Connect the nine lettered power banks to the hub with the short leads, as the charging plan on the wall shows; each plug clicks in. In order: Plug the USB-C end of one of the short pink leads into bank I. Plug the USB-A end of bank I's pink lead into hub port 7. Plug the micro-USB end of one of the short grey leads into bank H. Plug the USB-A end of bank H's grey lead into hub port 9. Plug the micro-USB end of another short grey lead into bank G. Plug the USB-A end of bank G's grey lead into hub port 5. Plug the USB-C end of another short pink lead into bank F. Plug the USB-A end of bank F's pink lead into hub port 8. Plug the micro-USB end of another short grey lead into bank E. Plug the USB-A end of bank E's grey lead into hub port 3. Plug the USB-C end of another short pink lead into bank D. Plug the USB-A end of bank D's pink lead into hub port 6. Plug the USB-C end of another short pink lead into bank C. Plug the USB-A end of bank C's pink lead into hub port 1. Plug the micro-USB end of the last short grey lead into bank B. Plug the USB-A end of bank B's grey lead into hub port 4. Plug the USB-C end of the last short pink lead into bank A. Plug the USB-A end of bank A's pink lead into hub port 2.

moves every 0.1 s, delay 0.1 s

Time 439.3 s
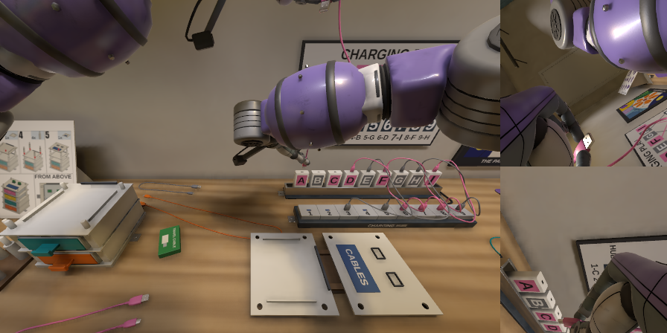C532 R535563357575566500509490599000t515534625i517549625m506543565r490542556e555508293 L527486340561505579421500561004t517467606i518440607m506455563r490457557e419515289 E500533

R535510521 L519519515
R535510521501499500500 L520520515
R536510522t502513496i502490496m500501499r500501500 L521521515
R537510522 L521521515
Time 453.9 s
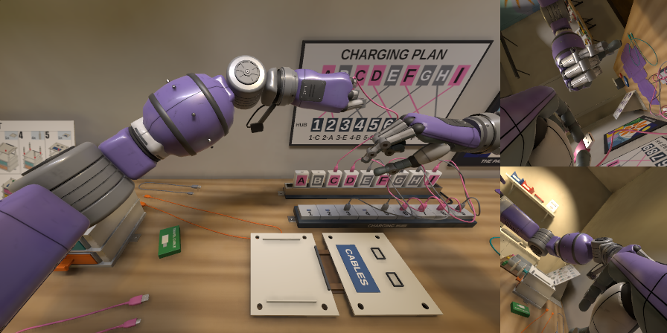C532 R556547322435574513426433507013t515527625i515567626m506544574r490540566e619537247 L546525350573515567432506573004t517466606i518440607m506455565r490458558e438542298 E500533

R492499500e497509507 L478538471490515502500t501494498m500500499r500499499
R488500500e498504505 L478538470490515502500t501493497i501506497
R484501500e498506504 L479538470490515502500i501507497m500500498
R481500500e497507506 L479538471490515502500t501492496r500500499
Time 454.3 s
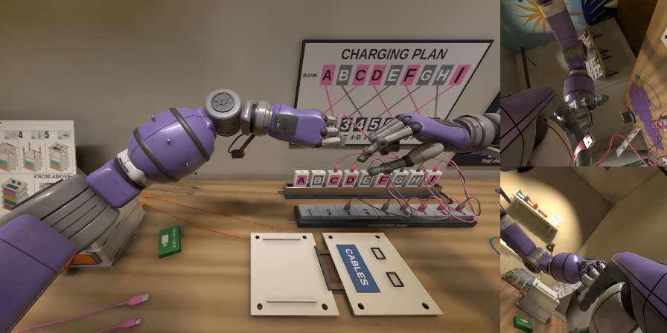C532 R552546322431572509428430503013t515527625i515567626m506544574r490540566e618542250 L538541337584525548448515584004t517466606i518440607m506455564r490457557e430554294 E500533

R481500500e497509505 L479538472490515502500
R481500500e497508505 L483531477492513502500
R482501499e496509507 L489522484494509502500
R486499500e497508504 L495511491
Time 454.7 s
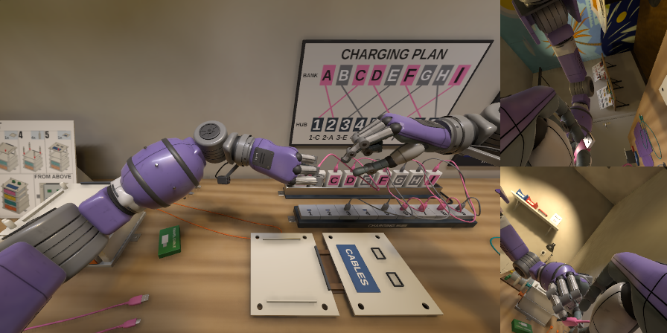C532 R544546321431572508428430503013t515527625i515567626m506544574r490540566e617545252 L530556325591532527465525590004t517466606i518440607m506455563r490457556e425563290 E500533

R490500500 L498505497t500494497i501505497m500499500
R495500500 L499501500500501500500t500496498i501503498
Lm500500501r500500501
Lm500501502
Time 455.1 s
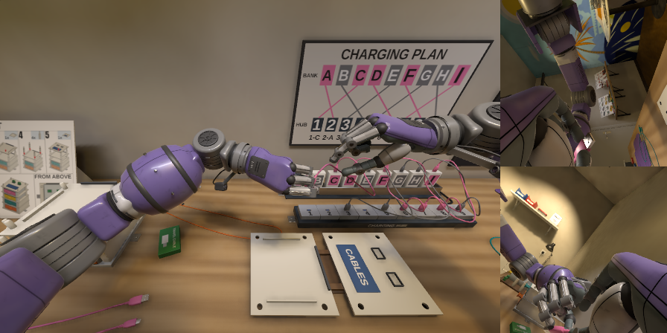C532 R540546321431572509428430503013t515527625i515567626m506544574r490540566e616547254 L528559322592533522468527591004t517466606i518440607m506455563r490457556e425565289 E500533

hold
hold
hold
R495504501499500501500t500501500i500499500e498507502
R490509502498501503500e497513502
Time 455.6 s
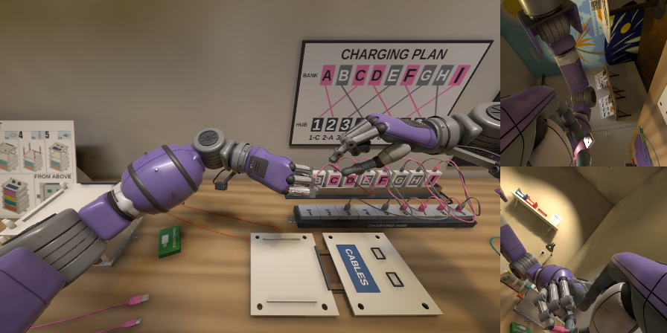C532 R540546321431572509428430503013t515527625i515567626m506544574r490540566e616547254 L528559322592533522469527591004t517466606i519440607m506456564r490457557e425565289 E500533

R485516503497502504500e495518503
R482518503498503503500e494519503
R482517502499502502500e493519504
R485515502499501501500e493517504
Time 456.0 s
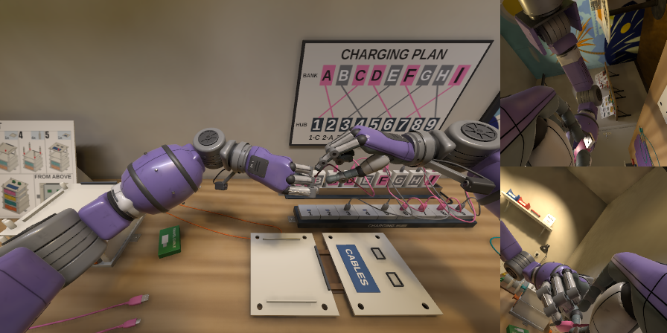C532 R533552322428569508432427507012t515528625i516566626m506544574r490540566e614554255 L528559322592533522468527591004t517466606i519440607m506456564r490457557e425565289 E500533

R489511502
R492507501
hold
hold
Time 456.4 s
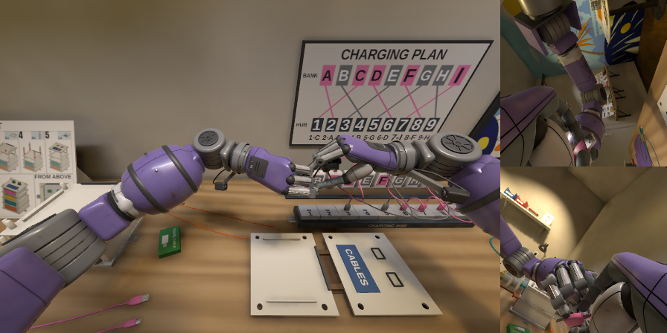C532 R529556323427568508432427508012t515528625i516566626m506544574r490540566e612559256 L528559322592533522469527591004t517466606i519439607m506456564r490457557e425565289 E500533

hold
hold
hold
hold
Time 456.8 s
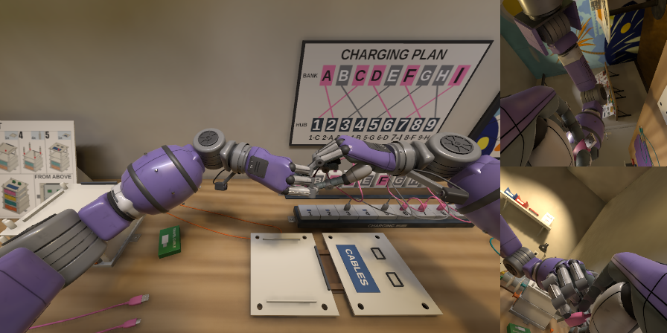C532 R529556323427568508432427508012t515528625i516566626m506544574r490540566e612559256 L528559322592533522468527591004t517466606i519439607m506456564r490457557e425565289 E500533

hold
hold
R498500500503500493500t500501500i500499500
R496499499505500487500t500503500i500497500
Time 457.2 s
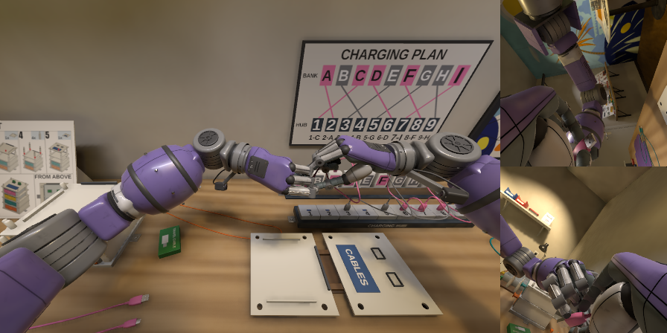C532 R529556323428569508432427508012t515528625i516566626m506544574r490540566e612559256 L528559322592533522468527591004t517466606i519439607m506456564r490457557e425565289 E500533

R497498499504500489500t500505500i500495500
Rt499505500i500494500
Rt499505500i500494500 Li500504499
Rt500505500i501494500
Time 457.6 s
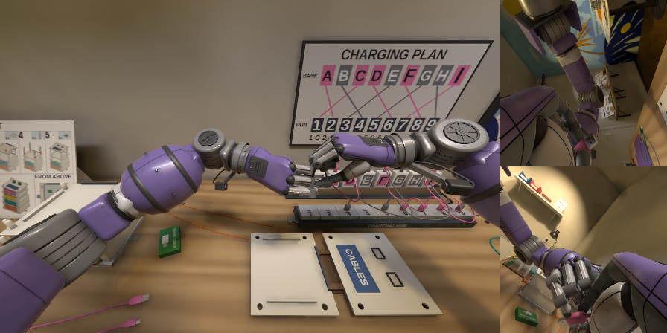C532 R528556323437576512423436505004t515533625i516560626m506544574r490540566e612555258 L528559322592533522469527591004t517466606i519440607m506456564r490457557e425565289 E500533

Rt500505500i501494500 Lr500501501
Rt500505500i500499500
Lm500500501
Rt500506498i501492498
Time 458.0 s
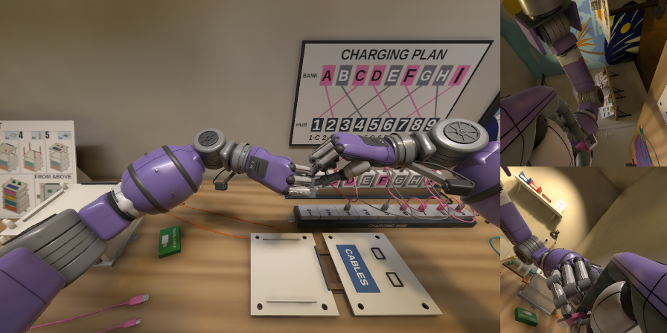C532 R528556323436576512424436505000t515537625i516558626m506544574r490540566e612555258 L528559322592533522468527591004t517466606i518440607m506456565r490458558e425565289 E500533

Rt501510496i502487496m500500497r500500497
Rt501511496i502485495 Lt500497499i500503499
Rm500500497r500500497 Lt500499500i500501500
Rm500500497r500500497 Lt500501500i500499500
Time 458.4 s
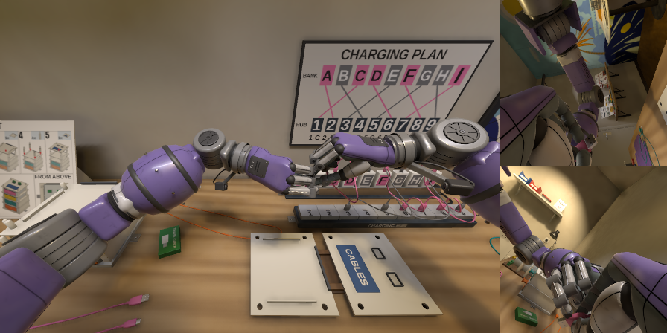C532 R528556323436576512424436505000t515538624i516556626m506544572r490540563e612555258 L528559322592533522469527591004t517466606i518440608m506456565r490458558e425565289 E500533

Ri502487496m500500497 Lt500502500
Rm500500497r500500497 Lt500503501i500498500
Lt500503500i500497500
Rt501512496m500500497r500501497 Lt500506500i499494500m500500501r500500501
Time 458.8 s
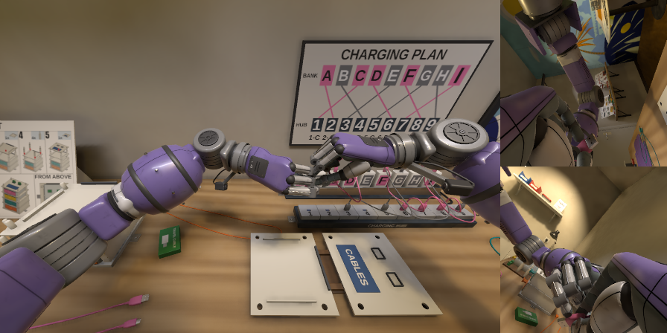C532 R528556323436576512424436505000t515537625i516555626m506544568r490541560e612555258 L528559322592533522468527591007t517469607i518438608m506456565r490458558e425565289 E500533

Lm500501505r500501504
Lm500500506r500501505
Rm500500497r500501498 Lm500500506r500501505
L500500499i500499500m500500504r500501504
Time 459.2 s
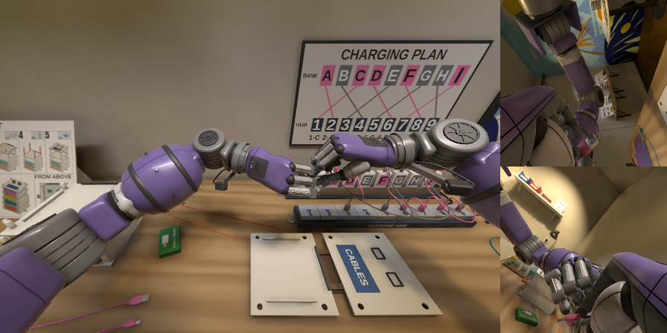C532 R528556323436576512424436505000t515537625i516555626m506544566r490541558e612556258 L528559322592533522468527591015t517474607i517433608m506456570r490459562e425565289 E500533

L497502498m500500503
Rm500501499r500501499 L491504496r500500502
L482504493
L474501490
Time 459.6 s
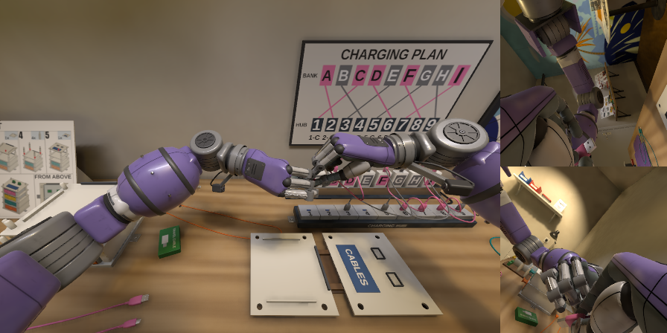C532 R528556323436576512424436505000t515537625i516555626m506544563r490543556e612556258 L526560321592533522468527591015t517474607i517432608m506456574r490460565e423565288 E500533

R506497500 L465496490499499502500
R512494500500501499500 L460490491497497504500e464490485
R517492502500505497500 L458488494493494508500e461481485
R518493504500510495500 L457489496489490513500e461475484
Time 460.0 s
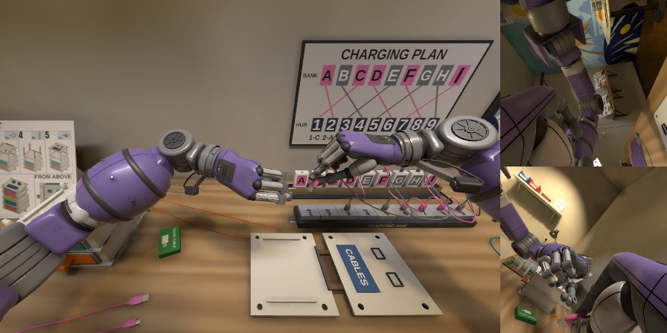C532 R532555323437577512423436506000t515537625i516555626m506545563r490543556e613555257 L511558317590537524464528589015t517474607i517432608m506456574r490460566e411565283 E500533

R513498507499518491500 L458491497486487517500e464471483
R505504509498523487500 L460492498485487518500e469469483
R501506510499526486500 L460492499485486518500e474469484
R500507511499527485500 L459492500485486519500e477470484
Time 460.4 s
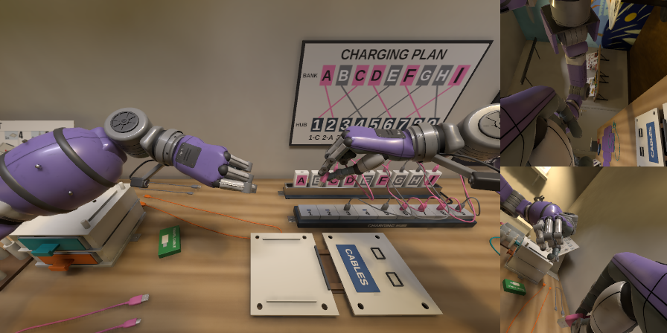C532 R536555327454585525419448527000t515537625i516555626m506545563r490543556e617548252 L494555316573561529442534574015t517474607i517432608m506456574r490460566e396554276 E500533

R500507511499528486500 L459492500485486519500e481471485
R499506512499528486500 L460492500485486519500
R499507513499528485500 L460493501485485519500
R499507514499528485500 L460493501485486519500
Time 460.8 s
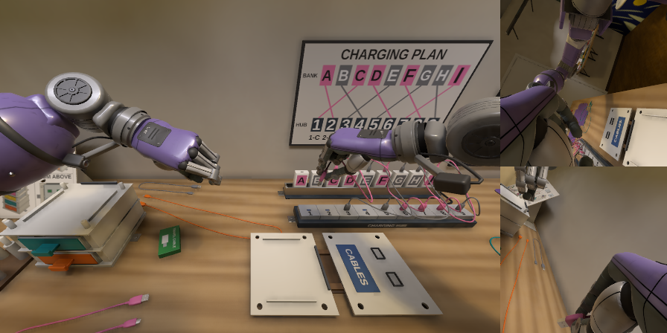C532 R538558331480592535425463555000t515537625i516555626m506545563r490543556e617543252 L478553316551581527423530556015t517474607i517432608m506456574r490460566e388542269 E500533

R499508514499528485500 L460493501485486519500
R499508514499528485500 L460493502485485519500
R499508515499528485500 L461494501485486519500e499480498
R499508515499528485500 L462494501486487518500
